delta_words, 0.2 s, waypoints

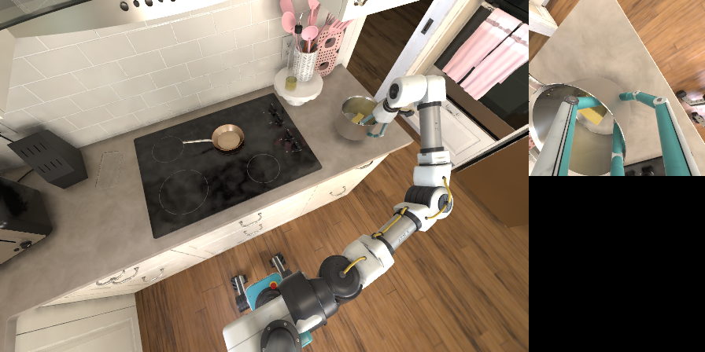R 463 737 579, 8 97 21, -65 21 -73, 0, tips 0 -5 196, 9 6 198, -1 2 195. Base. Camera 821, -1 90 43, 100 1 0

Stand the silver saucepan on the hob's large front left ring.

R left 45 up 33 near 16 tipaway 1 ccw 4 open 35t500521491i467480481m525485485 B500500500
